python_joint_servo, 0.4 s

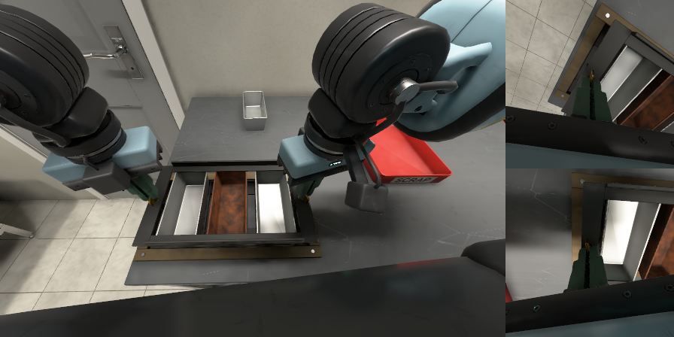R joints 131 36 -79 131 -74 98 -96, 355 -119 93, 0 0 -100, -21 98 0, 3. L joints 148 45 -99 129 -70 86 94, 379 164 93, 0 0 -100, 20 -98 0, 3. Torso joints 331. Base. Head -6 53. Camera 212 -8 363, 60 -6 -80, -11 -99 0
right.servo_j([2.280, 0.628, -1.373, 2.279, -1.294, 1.703, -1.669])
right.gripper.move(0.003)
left.servo_j([2.590, 0.782, -1.729, 2.258, -1.219, 1.497, 1.643])
left.gripper.move(0.003)
torso.move(0.331)
base.move(0.000, 0.000, 0.000)
head.move(-0.106, 0.929)

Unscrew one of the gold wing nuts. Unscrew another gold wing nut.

right.servo_j([2.278, 0.629, -1.373, 2.274, -1.288, 1.703, -1.675])
right.gripper.move(0.043)
left.servo_j([2.589, 0.782, -1.728, 2.258, -1.219, 1.498, 1.640])
left.gripper.move(0.043)
head.move(-0.104, 0.929)
